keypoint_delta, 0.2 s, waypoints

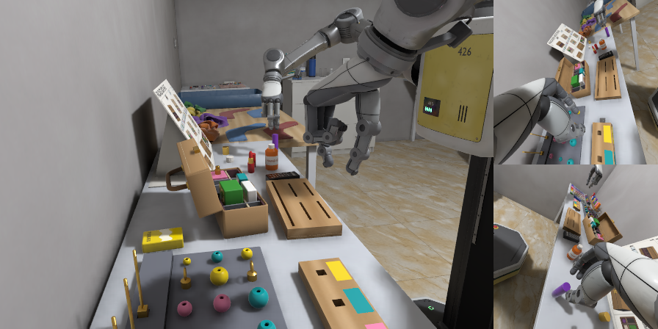R 91 243 1196, 0 100 0, -20 0 -98, 32, tips 15 27 135, 26 75 135, 7 74 135, -11 43 71. L 127 150 468, 0 100 -1, 62 0 -78, 13, tips 15 -30 134, 16 -71 136, 7 -47 79, -11 -43 71. Base. Camera 354, -1 31 95, 100 3 0

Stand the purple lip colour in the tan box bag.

R498496497496501492496499502t500501500i500499500m500500500r500500499 L500500500503500497497500504t500500500i500499500m500500500r499500500 B500500500
